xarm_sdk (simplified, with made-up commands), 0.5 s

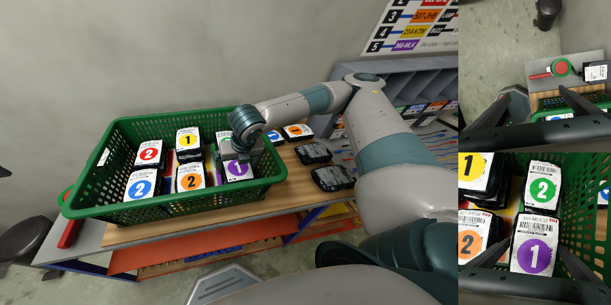R 471 -167 130, 25 -3 -97, -12 -99 0, 128. L 444 437 294, 0 0 -100, 99 -12 0, 128. Base. Head -18 46. Camera 131 -24 593, 66 -22 -72, -31 -95 0
right.set_servo_cartesian([470.9, -167.4, 129.7, 179.9, -14.7, -6.7])
right.set_gripper_position(847)
left.set_servo_cartesian([443.8, 436.7, 293.9, -179.9, -0.2, 83.3])
left.set_gripper_position(850)
base.move(0.0, 0.0, 0.0)
head.move(-18.3, 45.8)

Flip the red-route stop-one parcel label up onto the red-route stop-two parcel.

right.set_servo_cartesian([471.4, -172.5, 212.6, 179.9, -14.4, -5.7])
right.set_gripper_position(850)
left.set_servo_cartesian([443.3, 436.8, 294.2, -180.0, -0.2, 83.3])
base.move(0.0, -0.1, 0.0)
head.move(-18.1, 45.8)
